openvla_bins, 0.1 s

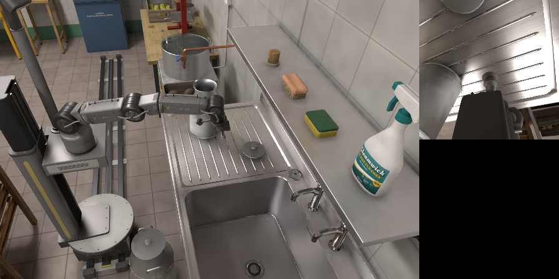R 63 -9 1418, 19 66 72, 6 73 -68, 40. Camera 1992, 2 -73 -68

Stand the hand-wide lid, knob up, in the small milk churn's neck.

133 132 129 123 123 115 255
